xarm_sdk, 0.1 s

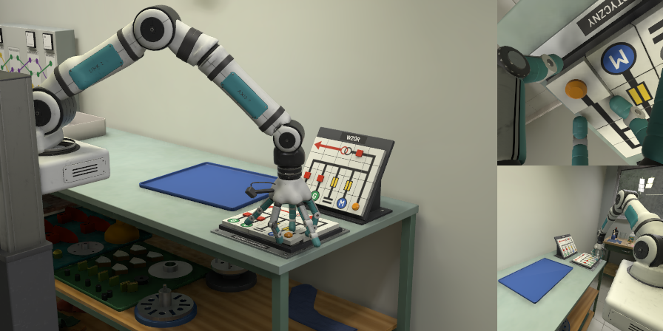R 429 -490 904, 3 0 -100, 100 2 3, 68, tips 0 -40 147, 113 -37 129, 25 34 146, -26 36 147, -113 -37 129. Base. Camera -881 -1652 1574, 68 68 -27, 70 -71 -1
arm.set_servo_cartesian([429.2, -489.6, 903.6, 178.2, 0.2, 91.0])
arm.set_gripper_position(365)
arm.move_thumb(0.0, -40.2, 147.1)
arm.move_index(112.8, -36.7, 129.2)
arm.move_middle(24.7, 33.7, 146.2)
arm.move_ring(-25.8, 35.6, 146.6)
arm.move_little(-113.2, -36.6, 128.9)
base.move(0.0, 0.0, 0.0)

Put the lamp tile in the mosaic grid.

arm.set_servo_cartesian([429.6, -490.1, 918.1, 178.3, 0.2, 91.0])
arm.set_gripper_position(376)
arm.move_thumb(0.0, -40.1, 147.1)
arm.move_index(112.0, -36.6, 129.9)
arm.move_middle(26.4, 35.9, 147.0)
arm.move_ring(-26.7, 35.4, 146.6)
arm.move_little(-113.1, -36.5, 129.2)
base.move(-0.1, 0.0, 0.0)
